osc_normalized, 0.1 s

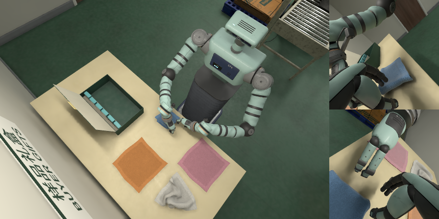R 568 -33 75, -4 -20 -98, 25 95 -21, 39, tips 13 13 104, 18 65 105, 3 65 105. L 494 20 76, 2 -20 -98, -19 96 -20, 39, tips 12 -13 105, 18 -65 106, 3 -66 105. Base. Camera 949 142 1257, -35 -22 -91, -65 75 7

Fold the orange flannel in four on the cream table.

[0.026, -0.024, 0.027, 0.023, -0.010, -0.080, 0.02, 0.000, 0.000, 0.000, 0.000, 0.000, 0.000, 0.000, 0.000, 0.000, 0.030, 0.049, 0.023, 0.029, 0.018, 0.090, 0.01, 0.000, 0.000, 0.000, 0.000, 0.000, 0.000, 0.000, 0.000, 0.000, 0.000, 0.000, 0.000]
